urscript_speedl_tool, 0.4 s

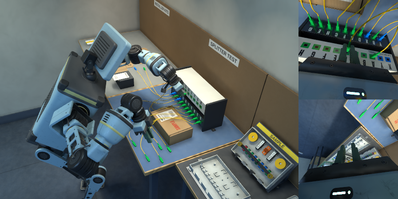R 6 878 863, 38 92 -8, 23 -1 97, 19. L 203 982 1348, 46 87 20, -38 -1 92, 11. Base. Camera 1149, 0 61 80, 100 0 0

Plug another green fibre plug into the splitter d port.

speedl(in_tool([0.000, 0.000, 0.000, 0.00, 0.00, 0.00]), a=5) # right
rq_move(210) # right
speedl(in_tool([-0.029, 0.000, 0.023, 0.00, 0.00, 0.00]), a=5) # left
rq_move(255) # left
set_base([0.000, 0.000, 0.000])
